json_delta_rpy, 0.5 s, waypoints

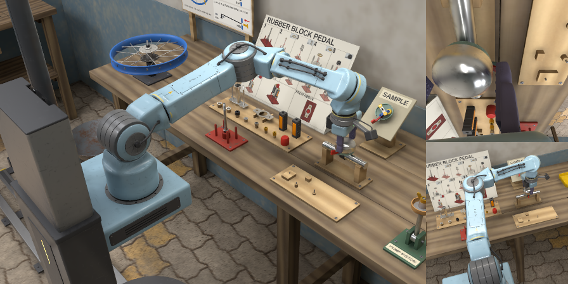R 539 -347 915, 0 0 -100, -97 -23 0, 70. Camera -431 -1065 1768, 49 66 -57, 77 -63 -7

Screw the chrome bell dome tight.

{"arm": {"position": {"x": 25.6, "y": -24.9, "z": -0.6}, "rotation": {"roll": -0.3, "pitch": -0.3, "yaw": 63.9}}}
